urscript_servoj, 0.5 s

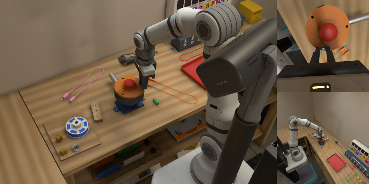R joints -4 12 121 0 46 106, 480 27 973, 1 0 -100, 98 -22 1, 20. Torso joints 469. Base. Camera -334 593 1920, 59 -39 -71, -53 -84 2
servoj([-0.0663, 0.2151, 2.1097, -0.0039, 0.8065, 1.8583])
rq_move(210)
set_torso([0.469])
set_base([0.000, 0.000, 0.0000])

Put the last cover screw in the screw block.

servoj([-0.0653, 0.2164, 2.1150, 0.0012, 0.7986, 1.8498])
rq_move(255)
set_base([0.000, 0.000, 0.0003])
